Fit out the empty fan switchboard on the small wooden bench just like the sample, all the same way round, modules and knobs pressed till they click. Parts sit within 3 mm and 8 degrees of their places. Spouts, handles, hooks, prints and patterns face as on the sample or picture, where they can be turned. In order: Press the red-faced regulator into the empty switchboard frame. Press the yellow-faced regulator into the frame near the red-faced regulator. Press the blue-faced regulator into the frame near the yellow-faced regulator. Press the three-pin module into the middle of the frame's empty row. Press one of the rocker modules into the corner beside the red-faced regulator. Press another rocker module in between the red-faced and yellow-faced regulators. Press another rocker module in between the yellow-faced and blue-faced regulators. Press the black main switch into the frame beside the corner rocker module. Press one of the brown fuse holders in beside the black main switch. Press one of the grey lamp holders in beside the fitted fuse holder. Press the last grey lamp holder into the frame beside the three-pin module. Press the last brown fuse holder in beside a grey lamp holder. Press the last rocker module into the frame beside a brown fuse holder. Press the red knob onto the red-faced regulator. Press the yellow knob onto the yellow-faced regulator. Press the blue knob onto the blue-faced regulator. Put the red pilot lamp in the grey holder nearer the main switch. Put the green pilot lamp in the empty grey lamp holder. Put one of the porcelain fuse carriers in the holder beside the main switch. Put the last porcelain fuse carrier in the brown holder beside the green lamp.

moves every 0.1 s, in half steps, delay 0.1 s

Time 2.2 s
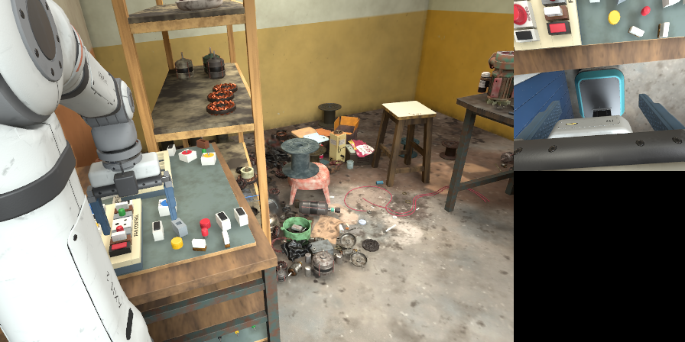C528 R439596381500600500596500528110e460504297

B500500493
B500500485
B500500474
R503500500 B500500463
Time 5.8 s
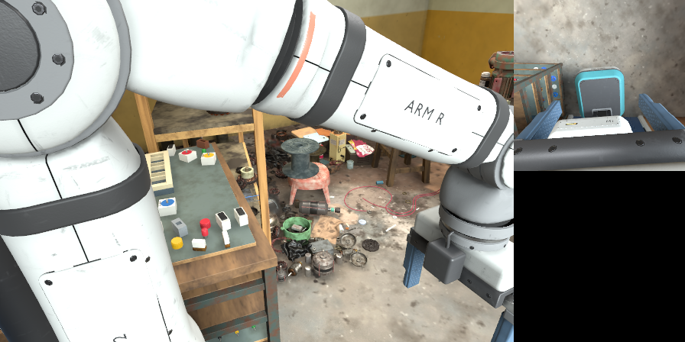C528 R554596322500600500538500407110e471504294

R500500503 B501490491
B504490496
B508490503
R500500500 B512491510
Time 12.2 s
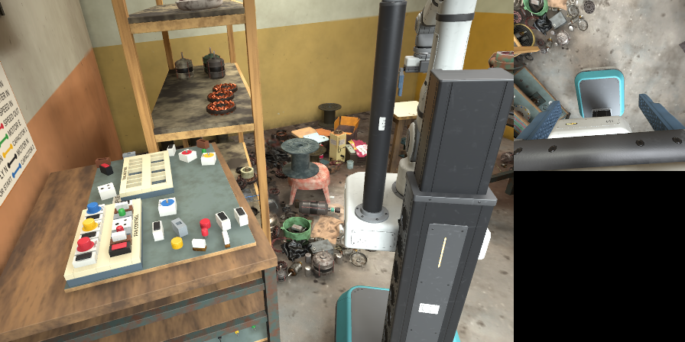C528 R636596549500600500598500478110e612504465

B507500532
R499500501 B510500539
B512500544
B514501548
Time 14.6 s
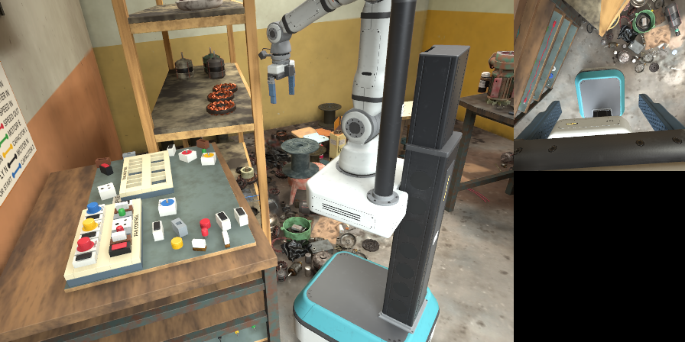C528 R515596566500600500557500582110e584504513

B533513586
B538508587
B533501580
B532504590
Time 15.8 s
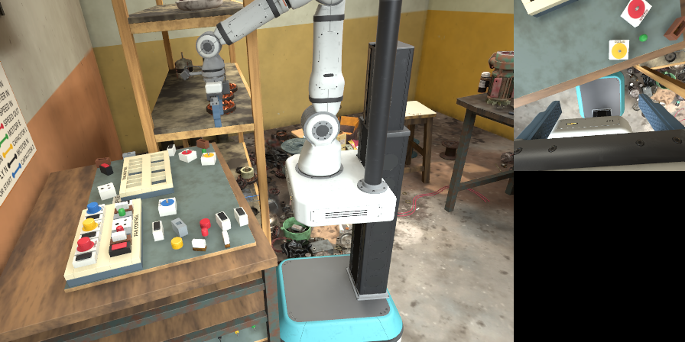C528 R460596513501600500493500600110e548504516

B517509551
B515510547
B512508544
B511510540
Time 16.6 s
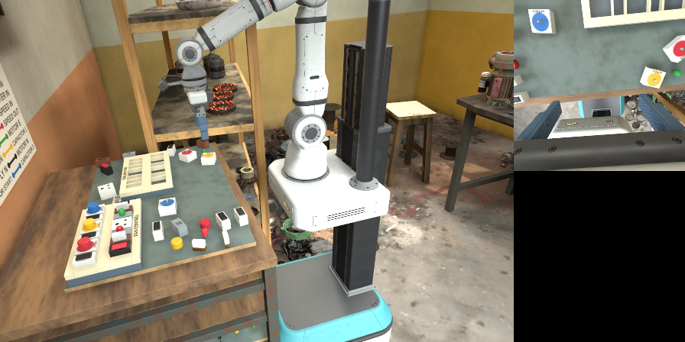C528 R452596493500600500472500596110e537504512

B502511516
R501498504
R500500503
hold
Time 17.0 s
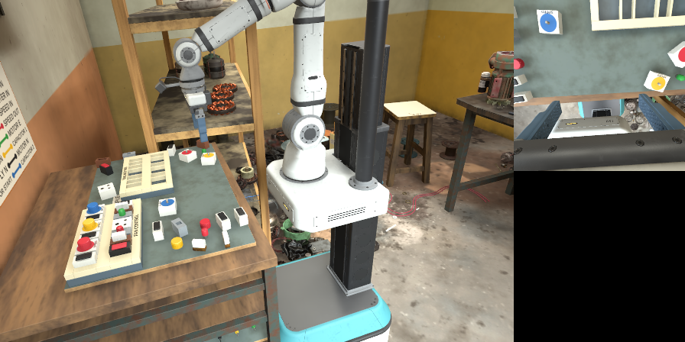C528 R451596491500600500470500595110e536504512

hold
hold
hold
R494506511500506500460 B500500500
R486516526500514500460
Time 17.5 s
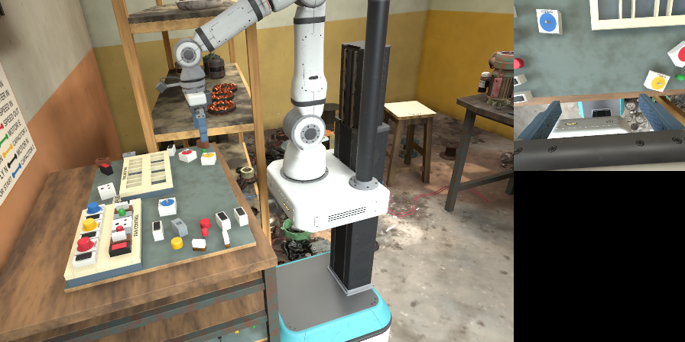C528 R451596491500600500472500596106e536504512

R474530551500528500460
R464538573500540500462
R456546589500548500500
R453548594501552501500
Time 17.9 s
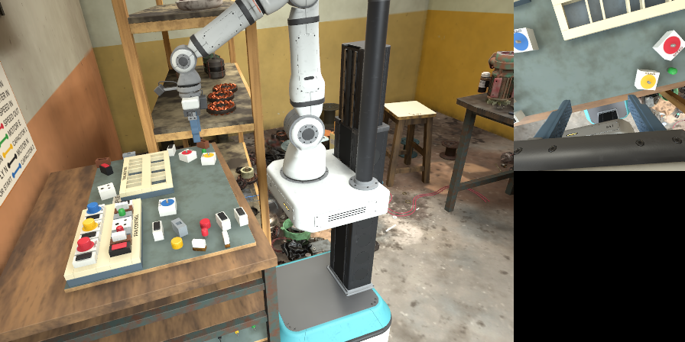C528 R444604505500600499497501600070e527504511

R452550595501554501500
R452550595503554500500
R450550597501554499500
R450550594501552501500
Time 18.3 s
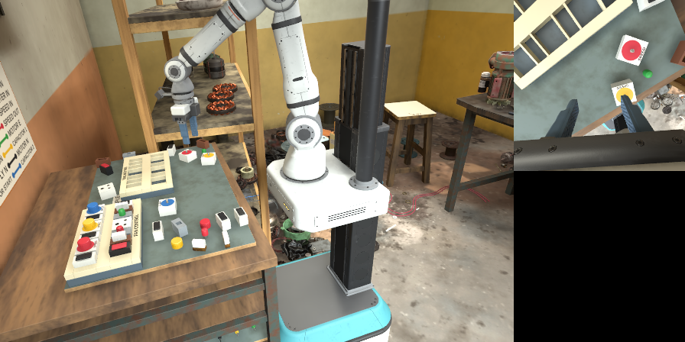C528 R434614525501600499535500594059e511506514

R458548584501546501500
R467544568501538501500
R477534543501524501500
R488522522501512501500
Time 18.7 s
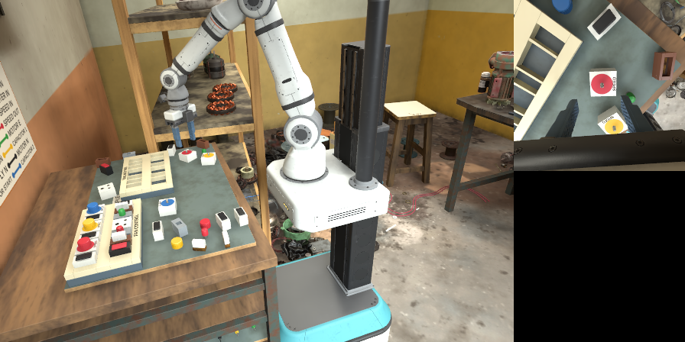C528 R426623539500600499559501581059e499510520

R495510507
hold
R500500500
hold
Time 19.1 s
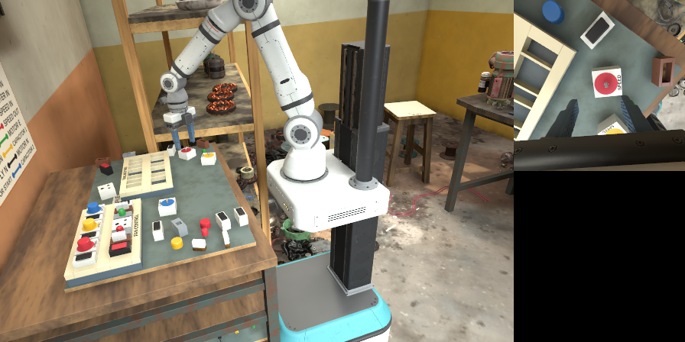C528 R426625540500600500560500580059e498510520

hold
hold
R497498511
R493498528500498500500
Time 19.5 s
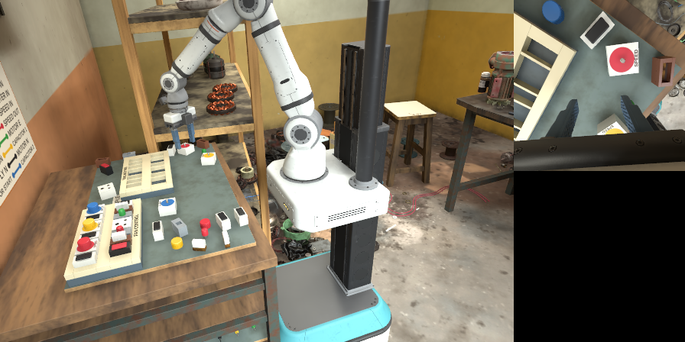C528 R426625541500600500560500580059e498510520

R486500550501496499500
R483502564501496499500
R485500557500496500500
R491500541
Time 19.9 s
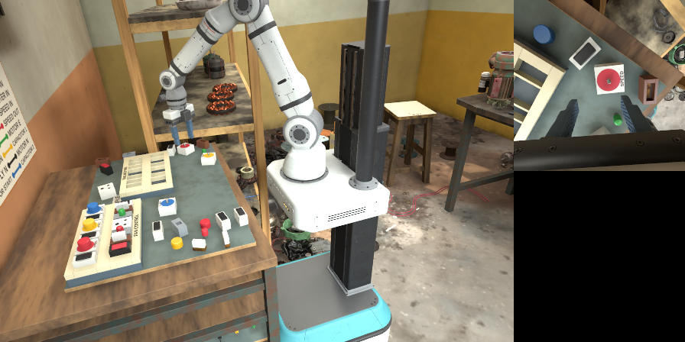C528 R422625552500600500558500582059e494513525

R496498520500498500500
hold
hold
R500500500
hold
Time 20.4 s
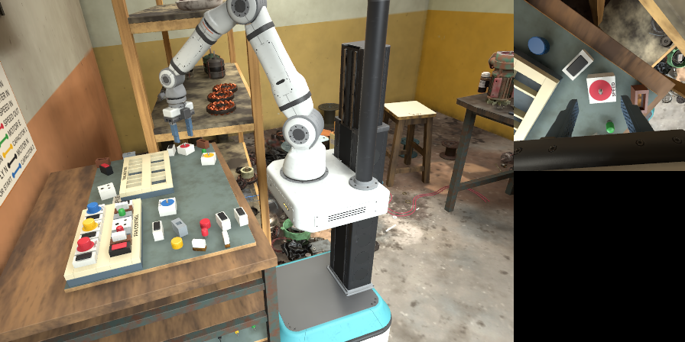C528 R422625555500600500557500582059e493513526

R498504504
R498510507
R498516510
R497522508
R497528506
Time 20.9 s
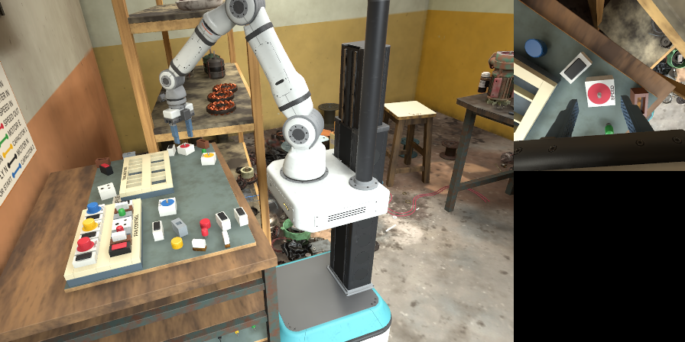C528 R421627556500600500557500582059e491514527

R499534501
R500532500
R501524499500500500476
R500514500
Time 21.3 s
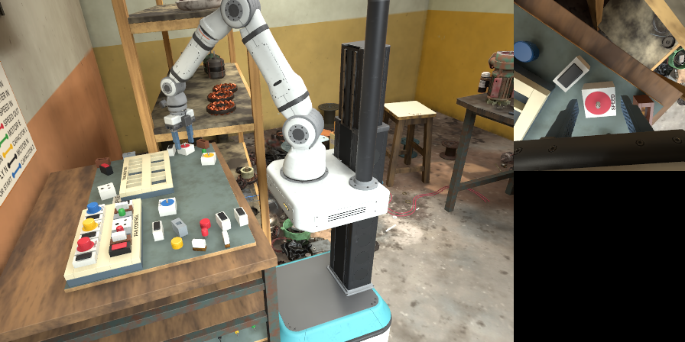C528 R421634557500600500557500582059e487516529

R500508500
hold
hold
hold
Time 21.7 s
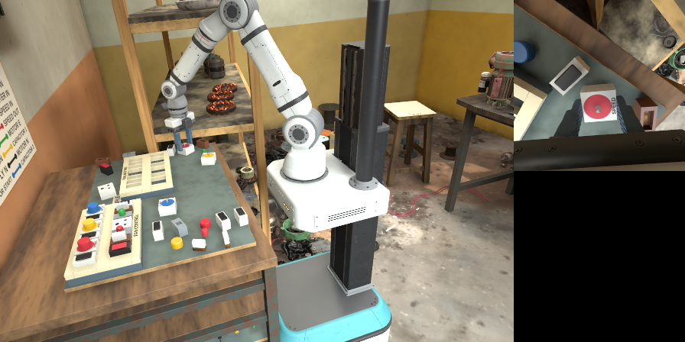C528 R421635557500600500557500582044e487516529

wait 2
R499484496500490500500
R493464490500476500500
R488440481500456500500
R483432475500440500500
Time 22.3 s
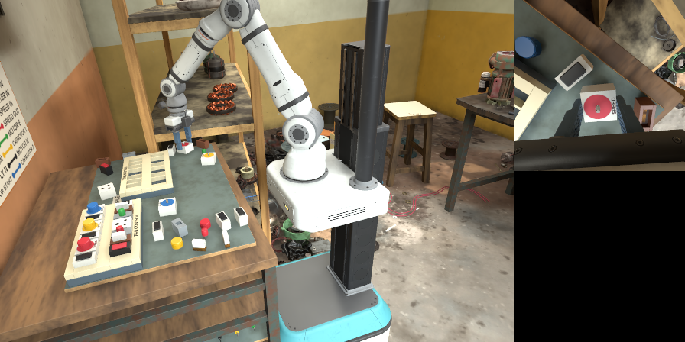C528 R420630555500600500547500588044e490515527

R479450468500428500500
R476476465500422500500
R476494465499418499500
R477498466497418500500
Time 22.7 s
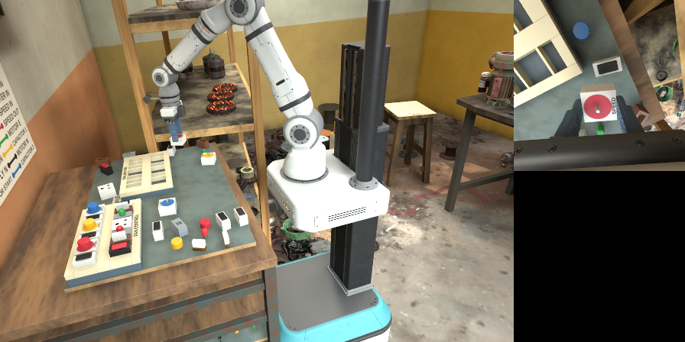C528 R416622548500600501497499600044e491514523

R479500465499420501500
R478500464499420501500
R478500464500418500500
R476500465500418500500
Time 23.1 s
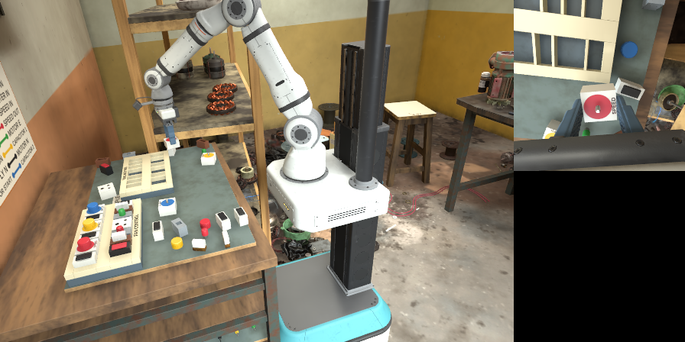C528 R412622542500600500448500586044e489514522

R476500465500420500500
R476498465499420501500
R478498464499420501500
R479500465500420500500
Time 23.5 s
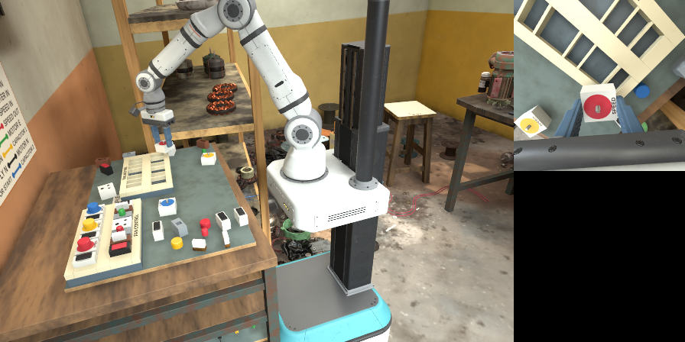C528 R406621533500600500407500536044e485516519

R480500467500422500500
R480500469499430499500
R485498478499448499500
R491500487500466500500
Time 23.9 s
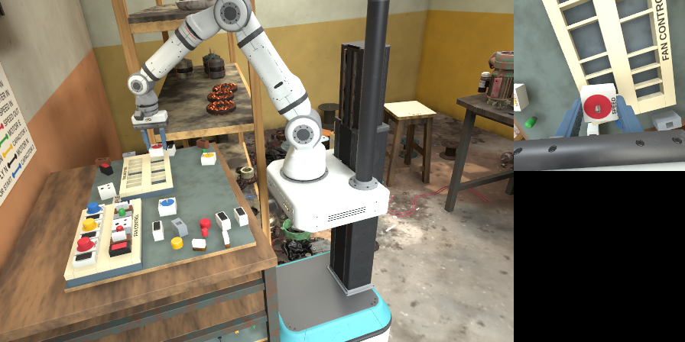C528 R402622527500600500401500484044e482517516

R496498493499484501500
hold
R500500500500500500500
hold
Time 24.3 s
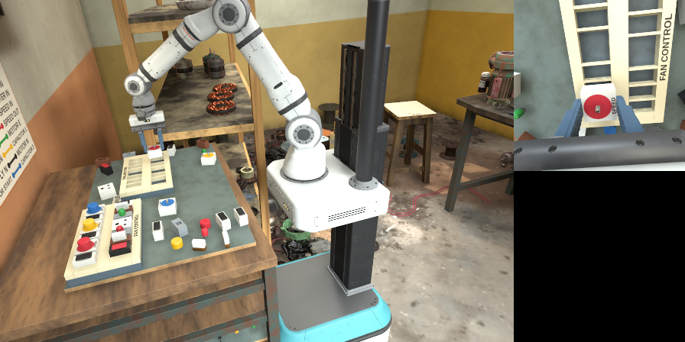C528 R402621525500600500404500474044e482517516

hold
R500506503
R500512503
R500516503
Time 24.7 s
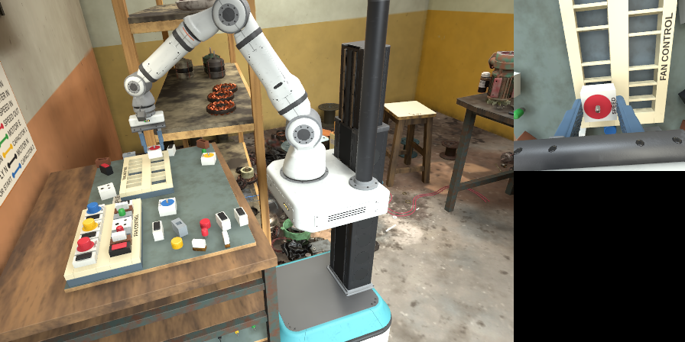C528 R402623526500600500404500474044e482518516

R501518501
R501520501
R500524500
R500524500
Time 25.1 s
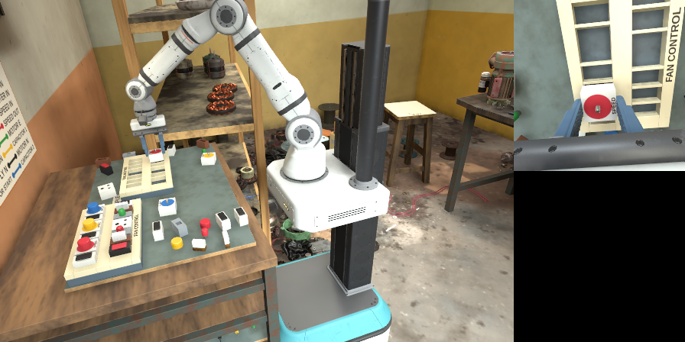C528 R402626526500600500404500474044e480518517

R501524499500498500500
R500522500
R500522500
R500524500
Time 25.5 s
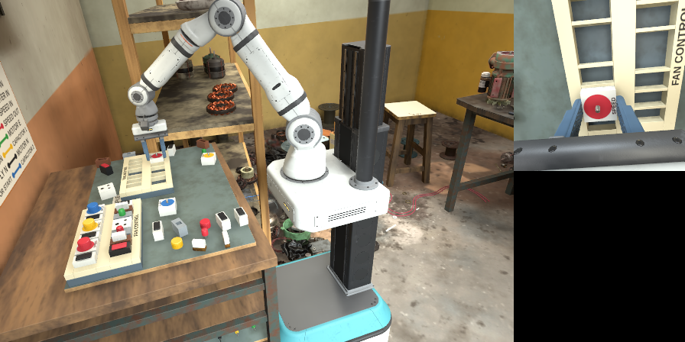C528 R402630526499600500404499473044e478519517

hold
hold
R500514500
R500504500500500497510
R500502500
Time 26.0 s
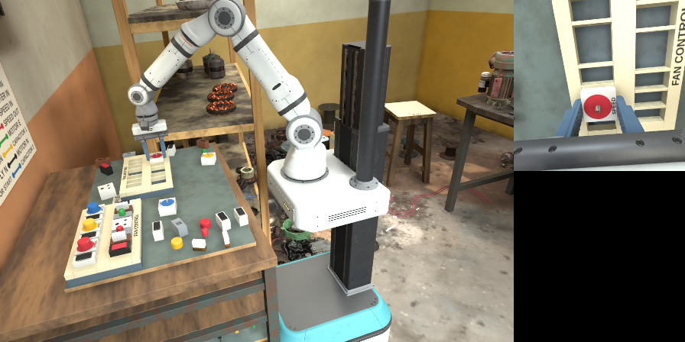C528 R402630526499600500404499473044e479519517

hold
hold
R500498500
hold
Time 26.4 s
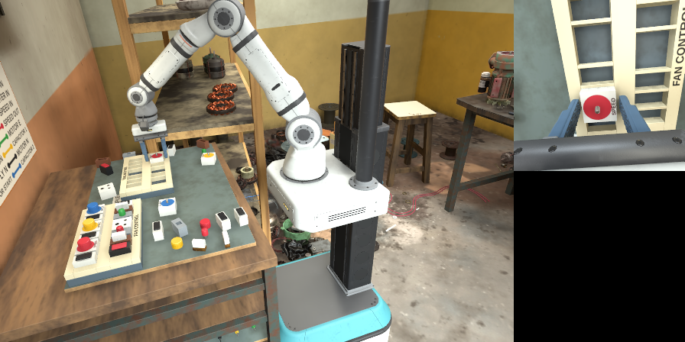C528 R401630526500600500404500473054e478520517

hold
hold
R500482500500500500505
R506466500
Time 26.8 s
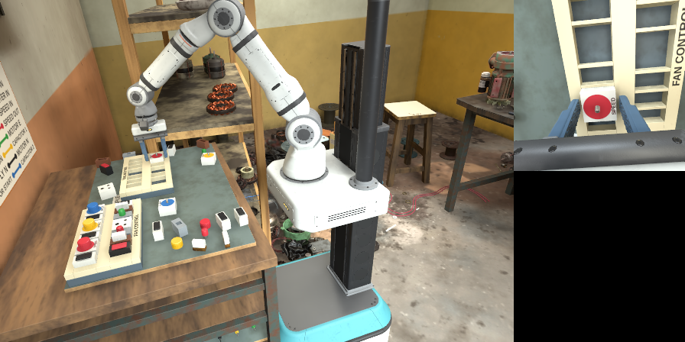C528 R401629526500600500404500473054e479519517

R524454503499504501500
R551458505500510500500
R586472508500518500500
R616490511500524500500
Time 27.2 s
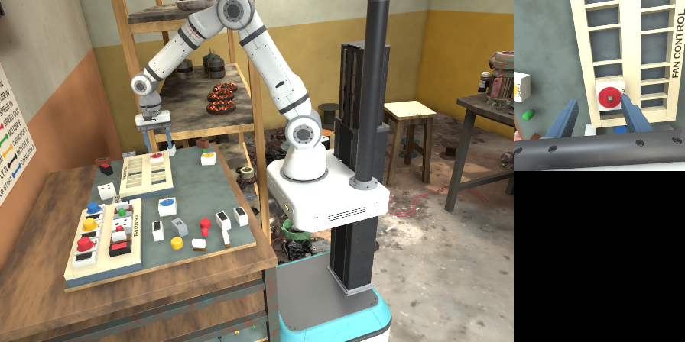C528 R411621527500600500402500480059e490513516

R634498513500526500500
R635500512500526500500
R620510510501524499500
R597520509500520497500
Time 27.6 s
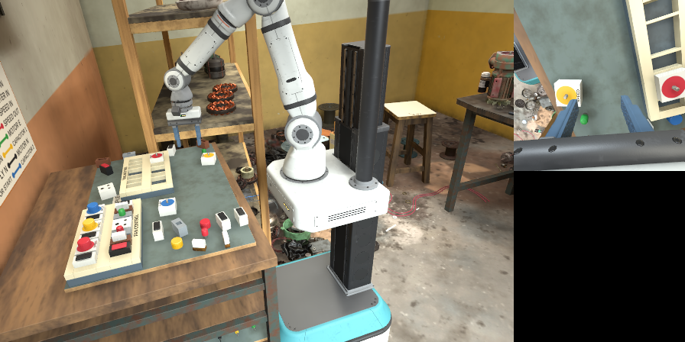C528 R438621530499600500400499498059e511506515

R562522506500514497500
R531518504
R511510501
R501504501500500500500
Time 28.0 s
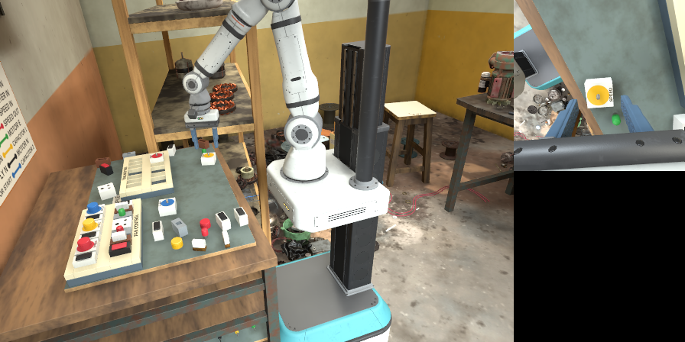C528 R447625531500600500400500505059e515506514

R500500500
hold
R500502500
R499510501
R499522501
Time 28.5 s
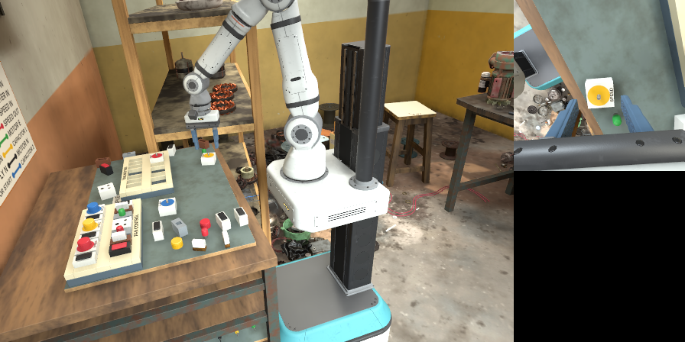C528 R447625531500600500400500505059e515506515

R499534501
R499538501
R500532500
R500524500500500500476
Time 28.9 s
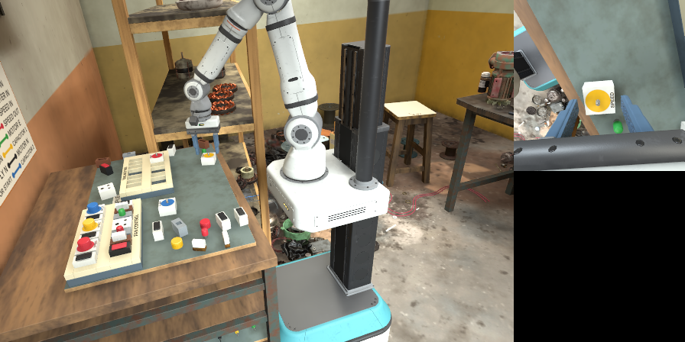C528 R446632531500600500400500505059e509507516

R500514500
hold
hold
R500500500
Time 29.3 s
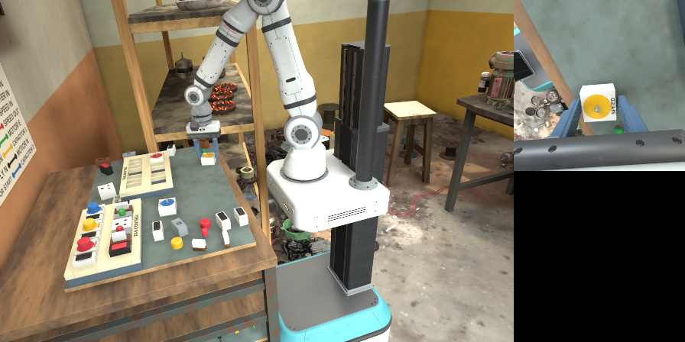C528 R446635531500600500400500505045e507507516

R500500500
hold
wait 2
R486482491500496500500
R468464480500492500500
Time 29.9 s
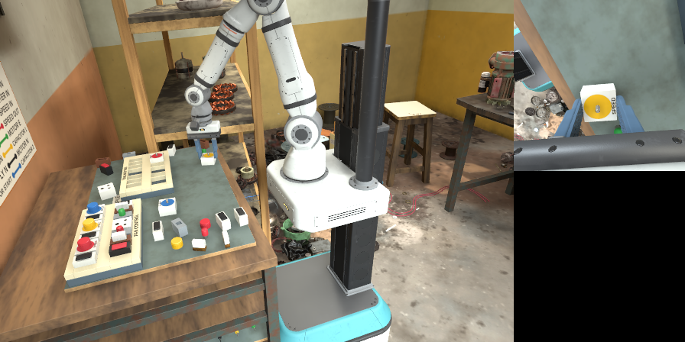C528 R446635531500600500400500505044e508507516

R438448465500486500500
R413444449500480500500
R395460439500476500500
R388482434500476500500
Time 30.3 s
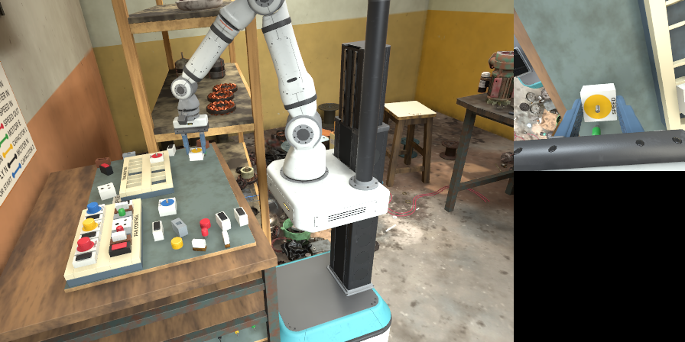C528 R432624522500600501400500493044e503508513

R391498437499476501500
R401500442499478501500
R427500456499482501500
R453500472499488501500
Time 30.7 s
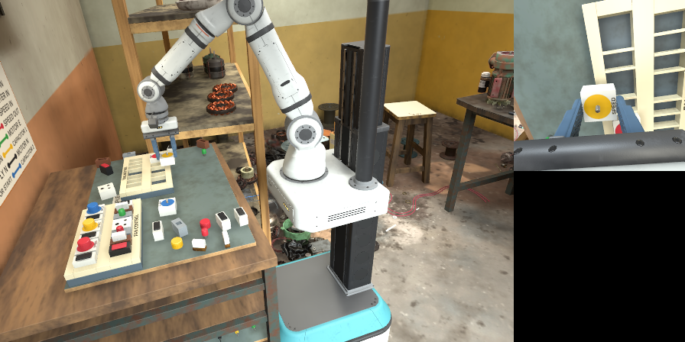C528 R411623509500600500403500477044e488514510

R478500488
hold
hold
hold
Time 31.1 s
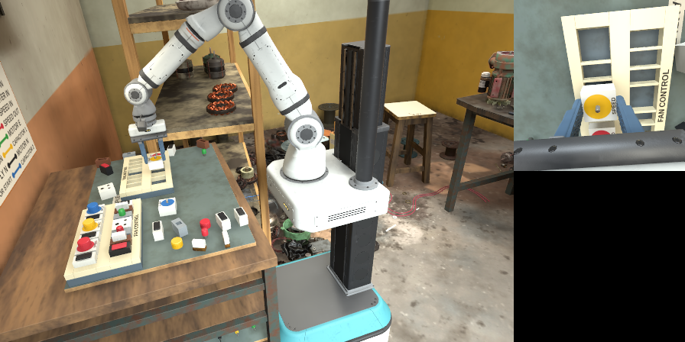C528 R407623507500600500404500473044e486515509

R500506500
R501516499
R501522499
R500524500
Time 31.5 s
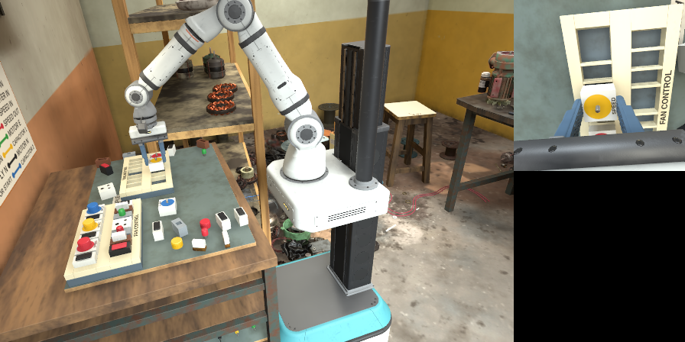C528 R407626506500600500404500473044e485516509

R500524500
R500526500
R500522500
R500522500
